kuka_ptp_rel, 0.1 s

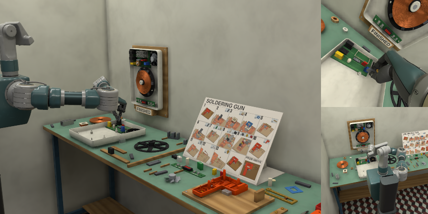R joints 84 27 -84 96 -130 80 -109, 614 5 107, 0 0 -100, 100 1 0, 0, tips 15 37 124, 16 54 126, 7 45 63, -10 43 56, -22 42 50. Torso joints 619. Base. Camera -414 -1692 605, 60 77 -22, 79 -62 -1

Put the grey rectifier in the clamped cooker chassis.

PTP_REL {A1 -0.20, A2 -3.03, A3 -0.35, A4 -4.13, A5 -0.32, A6 -1.09, A7 -0.57}
GRIP(0.1)
